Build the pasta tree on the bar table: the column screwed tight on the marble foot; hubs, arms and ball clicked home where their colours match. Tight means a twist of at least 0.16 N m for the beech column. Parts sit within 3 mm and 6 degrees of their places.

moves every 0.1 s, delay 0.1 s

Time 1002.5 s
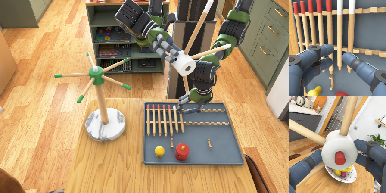C544 R525591384544505410426445461042t500471644i512531647m488531646e508632492 L544682416462592510592539492013t500516646i512486646m488485646e600623483

R502499501517502464500 L500514513494492486500
R502499501519502461500 L501506507
R502499501520502459500 L502501503499499498500
R502499501520502459500
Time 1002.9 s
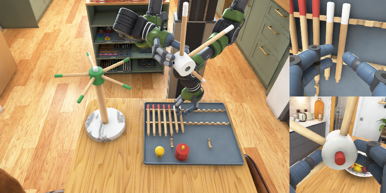C544 R525591383544505410411486456042t500472644i512531647m488531646e508633494 L544687420477597500597523500013t500516646i512486646m488485646e595624487

R502499502519502460500
R501500502518502462500
R501499502514502469500
R501499502511501477500 L501499501
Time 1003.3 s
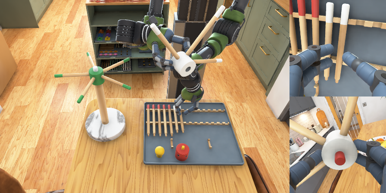C544 R525591383544506410415536461042t500472644i512531647m488531646e509636498 L544688420478597500597522499013t500516646i512486646m488485646e595624487

R502498502506501487500
hold
hold
R501499502
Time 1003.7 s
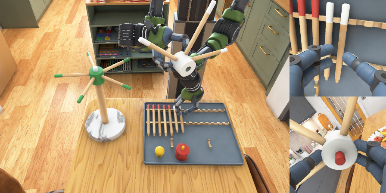C544 R525591383544505410422552465042t500472644i512531647m488531646e510637501 L544688420477597500597523499013t500516646i512486646m488485646e594624487

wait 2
L501506501
L501514501
L501521501
L500523501
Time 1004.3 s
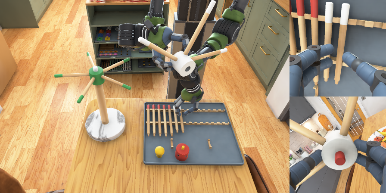C544 R525591384544505410422552465042t500472644i512531647m488531646e510637501 L544689420478597500597522499013t500516646i512486646m488485646e594623487

Rt500530488 L500519502
L501515502t500495499i500503500m500503500
L501510502t500494499i500504500m500504500
L501508502t500497500i500500501m500500501
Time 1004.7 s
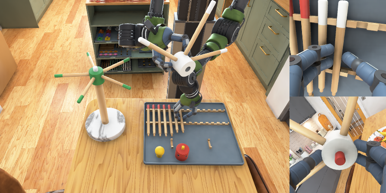C544 R525591384544505410422552465042t500472644i512531647m488531646e510637501 L544696420477597500597523499010t500515646i512487646m488487646e594622486

Lt500491496i500507497m500507497
Lt500480489i500516492m500516492
L501504502t500473483i500523488m500523488
L501499502t500474484i500522489m500522489
